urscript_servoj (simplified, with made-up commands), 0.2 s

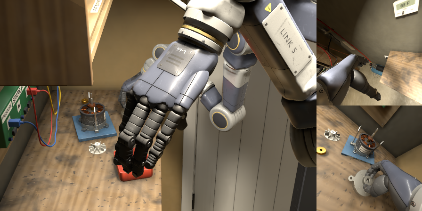R joints 89 16 -20 100 28 -85 -34, 287 -560 899, 0 1 -100, 87 -49 0, 23, tips 15 27 124, 24 65 126, 6 66 125, -10 42 56, -22 42 51. L joints 23 104 -28 51 33 -109 27, 627 279 1352, 4 -9 -100, -93 -36 -1, 96, tips 15 12 123, 21 -106 124, 4 -106 125, -13 -107 122, -28 -104 102. Torso joints 633. Base. Camera 850 722 1678, -40 -78 -48, -89 46 0
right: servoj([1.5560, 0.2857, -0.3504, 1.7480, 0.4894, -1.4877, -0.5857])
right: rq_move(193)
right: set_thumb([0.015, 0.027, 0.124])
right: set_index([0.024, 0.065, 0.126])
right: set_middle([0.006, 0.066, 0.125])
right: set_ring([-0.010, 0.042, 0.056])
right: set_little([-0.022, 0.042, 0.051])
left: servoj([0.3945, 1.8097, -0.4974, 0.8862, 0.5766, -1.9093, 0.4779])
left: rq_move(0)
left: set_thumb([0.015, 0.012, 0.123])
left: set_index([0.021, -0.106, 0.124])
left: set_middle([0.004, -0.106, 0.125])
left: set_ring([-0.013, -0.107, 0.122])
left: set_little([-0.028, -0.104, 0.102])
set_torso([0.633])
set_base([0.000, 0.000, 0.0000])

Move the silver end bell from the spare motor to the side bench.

right: servoj([1.5571, 0.2828, -0.3500, 1.7476, 0.4892, -1.4856, -0.5890])
right: rq_move(228)
right: set_thumb([0.015, 0.026, 0.124])
right: set_index([0.024, 0.066, 0.126])
right: set_middle([0.006, 0.067, 0.125])
right: set_ring([-0.010, 0.041, 0.056])
right: set_little([-0.021, 0.041, 0.052])
left: servoj([0.3948, 1.8096, -0.4972, 0.8872, 0.5767, -1.9098, 0.4780])
set_base([0.000, 0.000, -0.0001])
